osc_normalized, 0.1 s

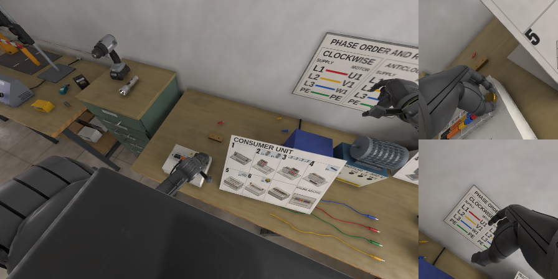R 583 -275 1242, 46 0 -89, 89 0 46, 42, tips 13 2 104, 13 77 105, 5 37 63, -8 34 56, -18 33 50. L 370 155 859, 1 0 -100, -100 0 -1, 5, tips 8 -26 104, 20 -50 106, 6 -38 58, -8 -35 52, -18 -34 47. Base. Head 22 58. Camera 116 24 1552, 49 20 -85, 38 -93 0

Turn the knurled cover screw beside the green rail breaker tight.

[0.000, 0.000, 0.000, 0.000, 0.000, 0.000, -0.03, 0.000, 0.000, 0.000, 0.000, 0.000, 0.000, 0.000, 0.000, 0.000, 0.000, 0.000, 0.000, 0.000, 0.000, 0.000, 0.000, 0.000, 0.000, 0.000, 0.000, 0.000, 1.00, 0.000, 0.000, 0.000, 0.000, 0.000, 0.000, 0.000, 0.000, 0.000, 0.000, 0.000, 0.000, 0.000, 0.000, 0.000, 0.000, 0.000, 0.000, 0.000, 0.000]
